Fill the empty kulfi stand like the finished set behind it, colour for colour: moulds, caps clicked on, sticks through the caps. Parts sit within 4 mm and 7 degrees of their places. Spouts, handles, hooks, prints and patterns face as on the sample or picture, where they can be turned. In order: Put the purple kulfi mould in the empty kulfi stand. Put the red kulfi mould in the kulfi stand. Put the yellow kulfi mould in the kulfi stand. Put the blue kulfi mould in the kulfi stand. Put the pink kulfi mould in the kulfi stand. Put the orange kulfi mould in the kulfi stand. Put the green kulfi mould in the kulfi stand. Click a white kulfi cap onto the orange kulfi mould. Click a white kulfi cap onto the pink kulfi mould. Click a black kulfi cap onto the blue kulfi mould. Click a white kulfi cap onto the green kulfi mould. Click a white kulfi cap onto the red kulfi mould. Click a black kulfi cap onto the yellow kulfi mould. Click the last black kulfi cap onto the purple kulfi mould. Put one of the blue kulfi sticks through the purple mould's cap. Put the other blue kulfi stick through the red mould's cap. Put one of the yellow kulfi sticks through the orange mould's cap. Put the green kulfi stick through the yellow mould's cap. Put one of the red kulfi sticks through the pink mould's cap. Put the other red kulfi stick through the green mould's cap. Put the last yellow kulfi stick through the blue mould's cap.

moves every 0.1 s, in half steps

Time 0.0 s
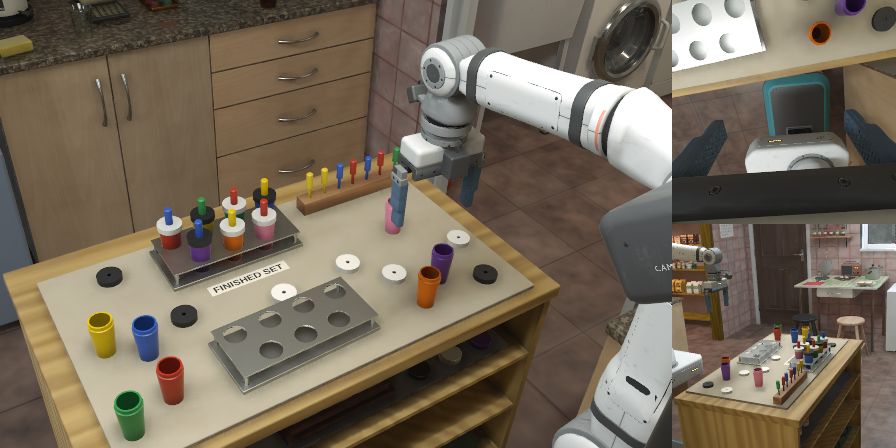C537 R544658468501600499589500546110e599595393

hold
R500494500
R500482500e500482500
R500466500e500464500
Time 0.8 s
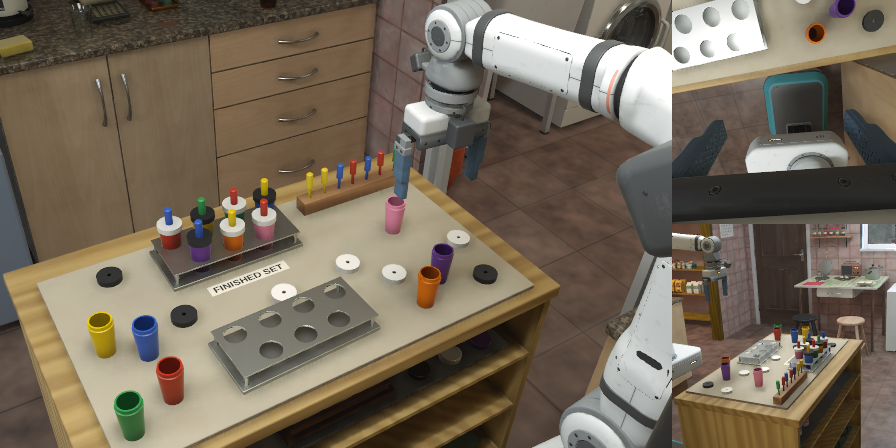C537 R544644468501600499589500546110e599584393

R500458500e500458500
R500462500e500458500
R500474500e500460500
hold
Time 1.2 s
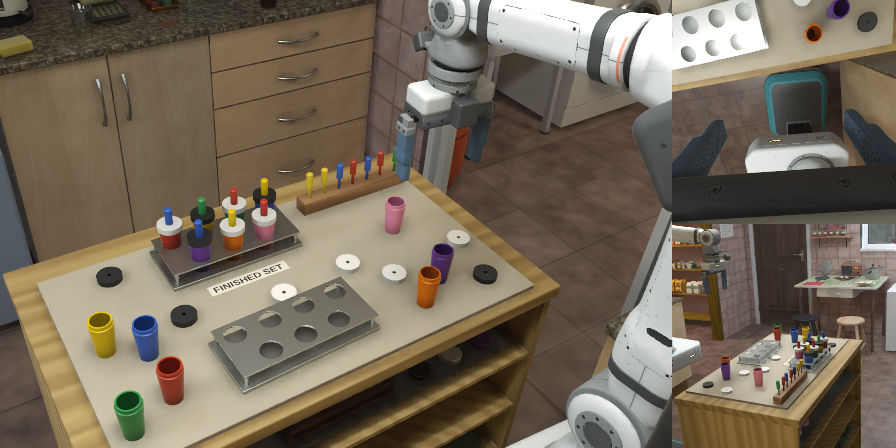C537 R544638468500600499589500546110e599575393

hold
hold
hold
hold
B502500501
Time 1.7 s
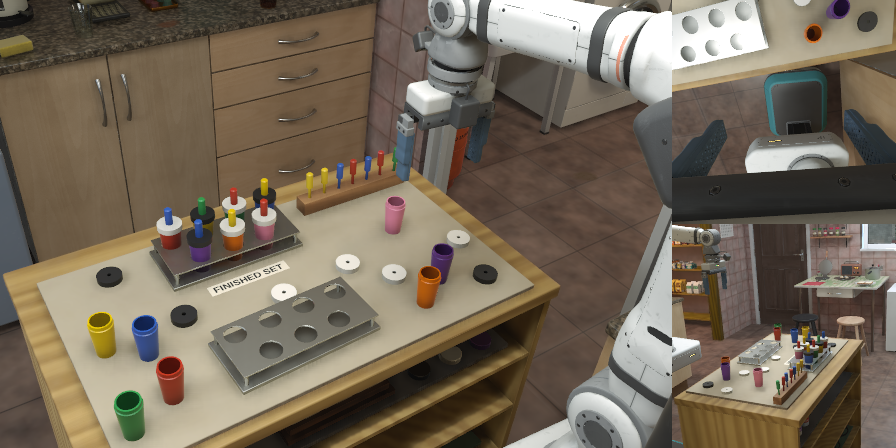C537 R544638468501600499589500546110e599575393

B509500505
B520500512
B531501520
B538501527
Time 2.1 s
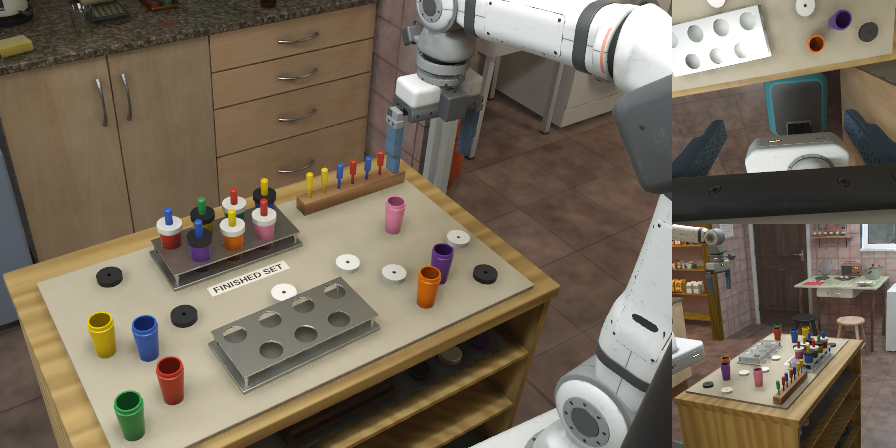C537 R539638473500600499588500547110e595575400

R497500501 B539501529
B534501529
B525501524
B513502516
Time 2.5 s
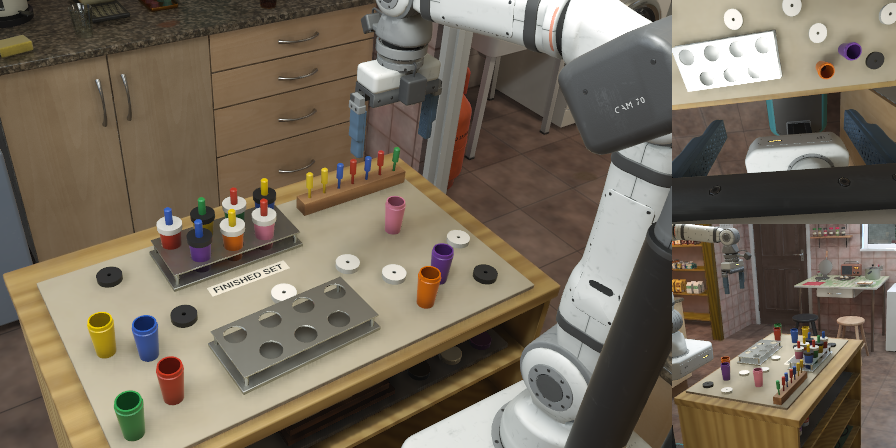C537 R528638482501600499586500551110e588575412

R503498497
hold
hold
hold
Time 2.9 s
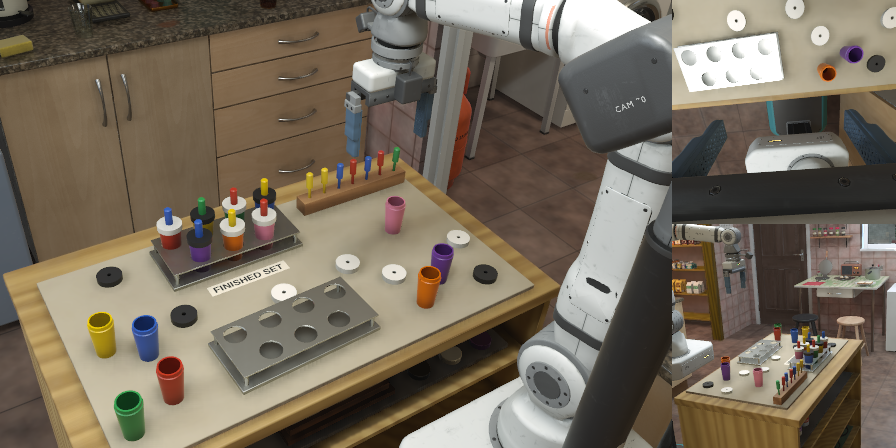C537 R527637483501600499585500553110e587575413

hold
hold
hold
hold
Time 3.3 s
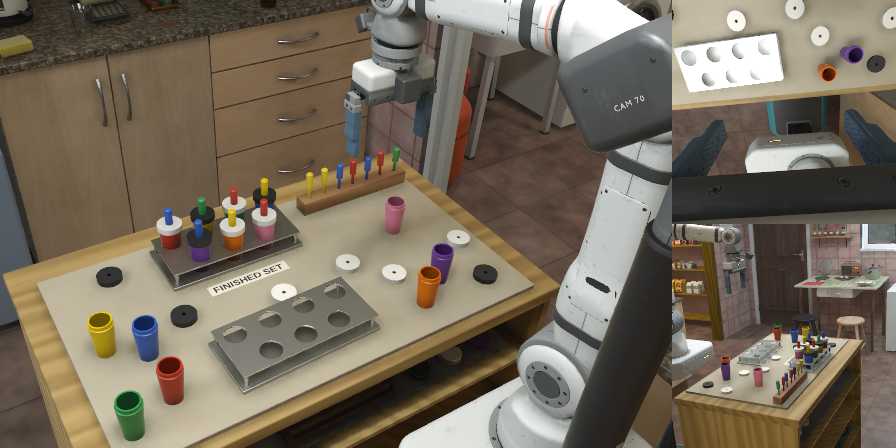C537 R526638483501600499585500553110e587575413

R512512508500500500460 B500500500
R525526519500500500460
R538550530500500500460
R545574535500498500460
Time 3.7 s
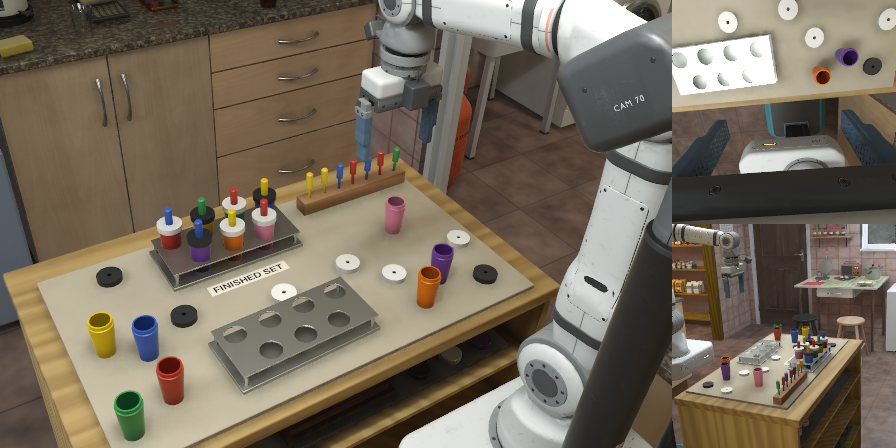C537 R531643486500600499585500553100e587575413

R547588536500498500460
R547592536502498501466
R546594533503498499500
R544596532501496498500
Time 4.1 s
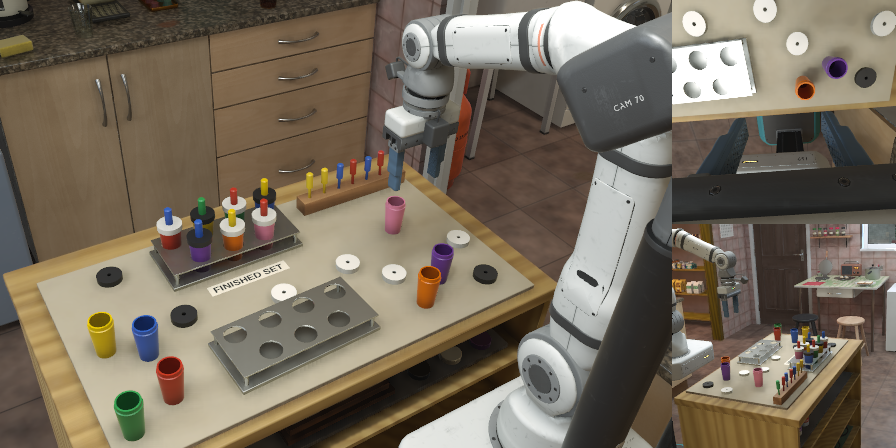C537 R541663494500600499584500554064e585575417

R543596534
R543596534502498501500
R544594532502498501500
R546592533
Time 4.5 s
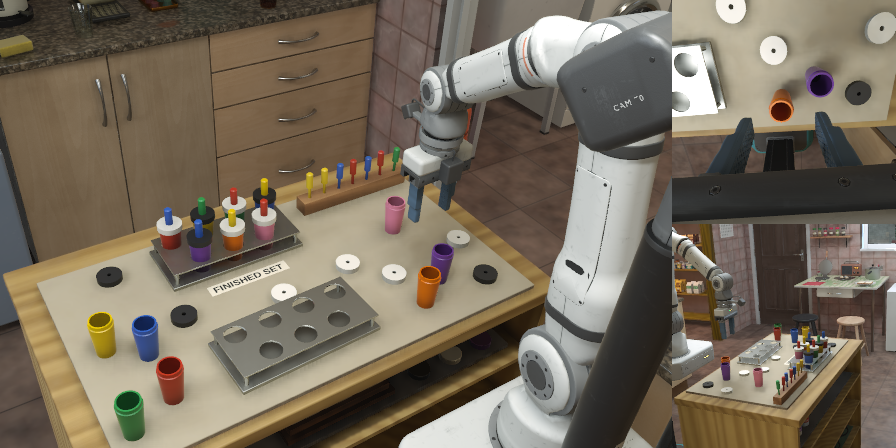C537 R551684500500600499583501556057e581576428

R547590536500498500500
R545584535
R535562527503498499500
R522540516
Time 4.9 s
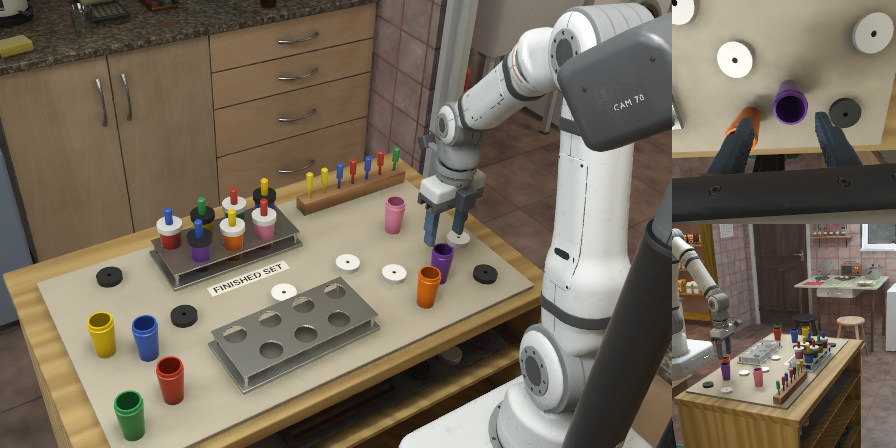C537 R560701507500600499582501557057e579579441

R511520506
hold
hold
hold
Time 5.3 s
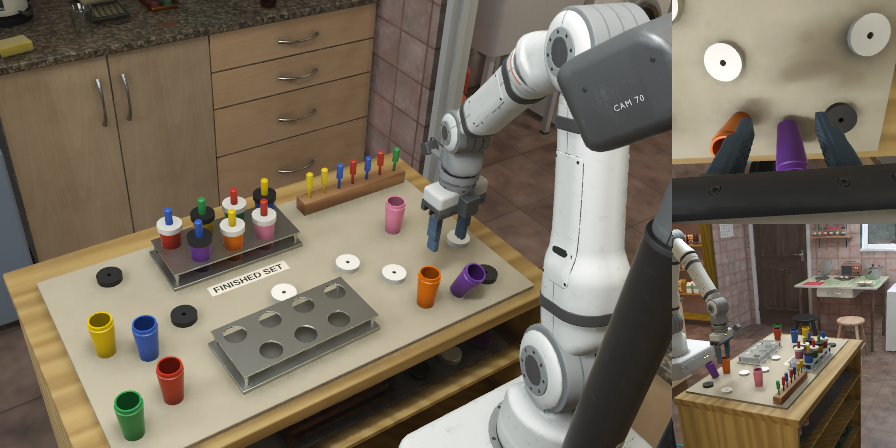C537 R561704508500600500582500557057e579580444

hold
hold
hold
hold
